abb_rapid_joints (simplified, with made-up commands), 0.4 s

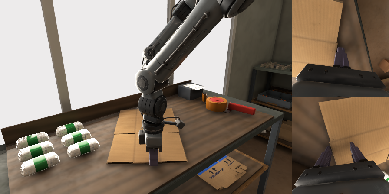R joints 38 36 -83 55 -41 -4 103, 420 -276 899, 3 26 -97, 8 96 26, 60. L joints 54 7 -121 41 -41 -1 130, 454 152 891, 0 0 -100, 7 100 0, 0. Torso joints 764. Base. Camera 512 688 1325, -7 -93 -35, -100 8 -3
T_ROB_R: MoveAbsJ [37.8,35.5,-82.8,55.1,-40.7,-3.7,103.0], v10, fine, tool0;
T_ROB_R: g_MoveTo 60.0;
T_ROB_L: MoveAbsJ [53.8,7.1,-121.4,41.0,-40.8,-0.9,129.9], v10, fine, tool0;
T_ROB_L: g_MoveTo 0.0;
Set_torso [764.0];
Set_base [0.0,0.0,0.0];

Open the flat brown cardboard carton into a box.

T_ROB_R: MoveAbsJ [37.6,34.5,-82.8,53.6,-40.3,-3.5,102.6], v20, fine, tool0;
T_ROB_L: MoveAbsJ [52.5,5.4,-121.5,37.7,-40.4,-0.1,129.2], v40, fine, tool0;
Set_base [0.0,0.2,0.0];
